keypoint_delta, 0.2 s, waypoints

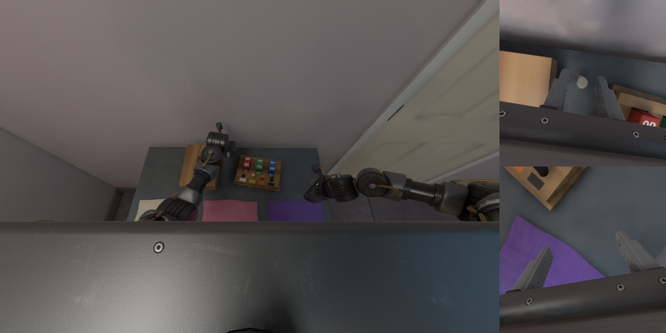R 239 732 262, -30 90 30, 71 0 71, 88. L -114 758 484, 4 91 42, 100 0 -9, 36. Base. Head 0 63. Camera 1620, 0 89 45, 100 0 0

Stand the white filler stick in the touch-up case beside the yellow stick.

R500499500499500501501500500 L500526500500500500500500500 B500500499 E502500
